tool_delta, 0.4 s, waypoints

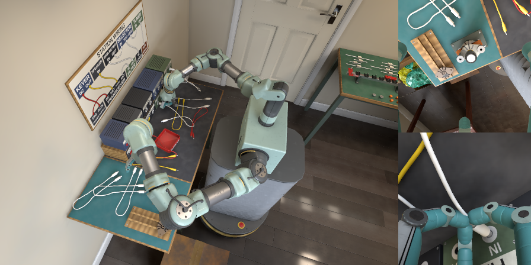R -156 1168 992, -23 97 7, -97 -22 -9, 0, tips 0 -2 131, 10 7 132, -8 5 131. L -161 880 427, 0 100 0, 23 0 97, 142, tips 0 82 147, 71 -41 147, -71 -41 147. Base. Camera 1190, 4 83 56, 100 -5 0

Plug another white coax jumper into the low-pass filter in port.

R501507501492497498504t500514489i481487483m517490485 L500501500 B500500500
